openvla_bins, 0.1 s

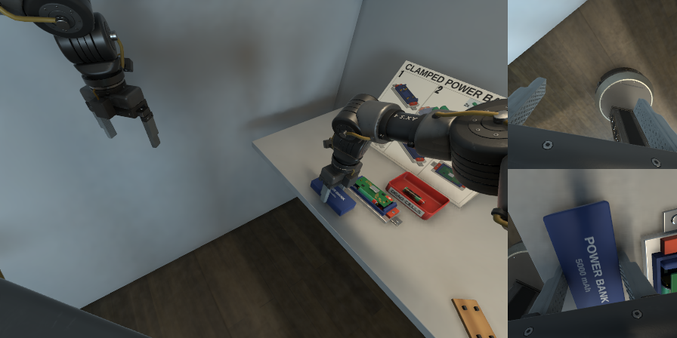R 241 75 718, 0 70 71, 86 -36 35, 58. L -283 -76 544, 0 70 72, 96 20 -20, 110. Camera 583, 0 -70 -72

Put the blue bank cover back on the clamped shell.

128 123 122 128 128 128 113 128 128 128 128 128 128 255
